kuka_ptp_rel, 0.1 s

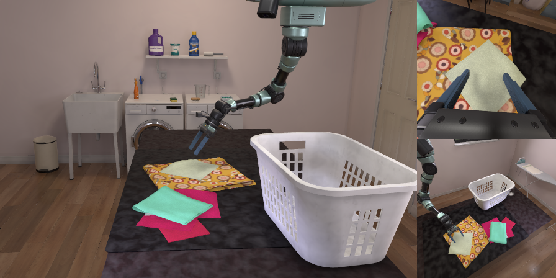R joints 88 39 -113 102 -155 52 18, 502 -26 1059, 56 13 -82, 23 -97 0, 80. Torso joints 924. Camera 592 1817 1629, -8 -96 -27, -100 8 2

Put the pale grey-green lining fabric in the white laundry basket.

PTP_REL {A1 -1.53, A2 -1.02, A3 0.47, A4 -4.09, A5 -0.14, A6 -2.89, A7 -0.76}
